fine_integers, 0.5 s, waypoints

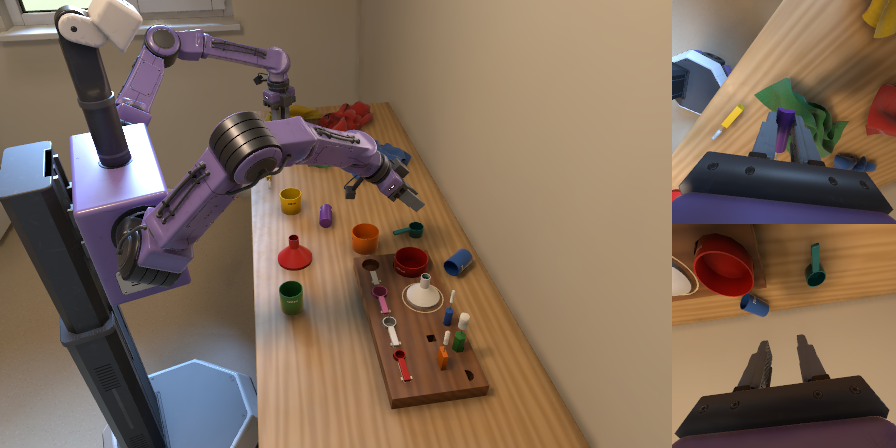R 663 -201 182, 69 -14 -71, 20 98 0, 37. L 549 428 122, 0 0 -100, 95 30 -1, 22. Base. Camera 98 -988 844, 33 72 -61, 91 -42 0
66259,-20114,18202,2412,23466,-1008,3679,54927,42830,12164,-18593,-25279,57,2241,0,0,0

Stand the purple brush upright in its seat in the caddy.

66178,-20388,18196,2413,23460,-981,3679,55130,42579,12186,-18588,-25265,28,1,0,0,306
